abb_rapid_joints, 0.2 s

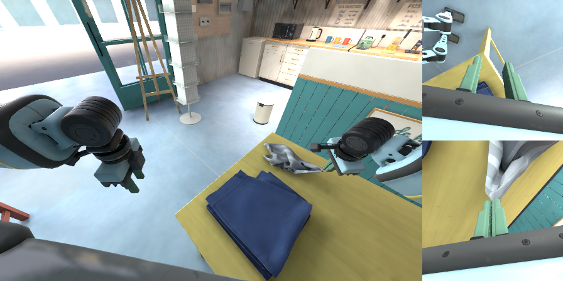R joints 83 55 -59 102 57 -96 125, 543 -371 941, 26 -20 -95, 96 11 24, 2. L joints 105 62 -75 135 94 -99 -7, 349 250 1011, 0 0 -100, 98 17 0, 34. Torso joints 448. Base. Head 9 43. Camera 172 12 1367, 72 11 -68, 15 -99 0
T_ROB_R: MoveAbsJ [82.8,55.1,-59.3,102.5,56.6,-95.7,124.5], vmax, fine, tool0;
T_ROB_R: g_MoveTo 1.8;
T_ROB_L: MoveAbsJ [105.0,61.9,-74.9,135.2,94.2,-98.7,-6.8], vmax, fine, tool0;
T_ROB_L: g_MoveTo 33.7;
Set_torso [447.6];
Set_base [0.0,0.0,0.0];
Set_head [8.5,42.9];

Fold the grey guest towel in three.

T_ROB_R: MoveAbsJ [79.5,57.6,-57.4,103.8,57.2,-94.7,132.4], vmax, fine, tool0;
T_ROB_R: g_MoveTo 0.0;
Set_base [0.0,-0.1,0.0];
